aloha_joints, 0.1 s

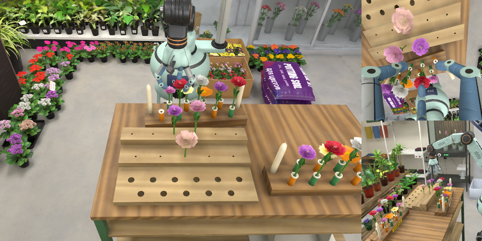R joints 4 19 85 1 71 129, 510 -36 281, -2 1 -100, -69 -72 0, 63, tips 0 -39 141, 34 20 141, -34 20 141. Torso joints 305. Base. Camera 1262 -60 820, -73 4 -69, 3 100 3
[0.076, 0.337, 1.488, 0.017, 1.234, 2.250, 0.44, 0.000, -0.039, 0.141, 0.034, 0.020, 0.141, -0.034, 0.020, 0.141, 0.305, 0.000, 0.000, 0.000]

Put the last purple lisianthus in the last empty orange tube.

[0.079, 0.422, 1.408, 0.006, 1.211, 2.260, 0.44, 0.000, -0.039, 0.141, 0.034, 0.020, 0.141, -0.034, 0.020, 0.141, 0.305, 0.000, 0.000, 0.000]
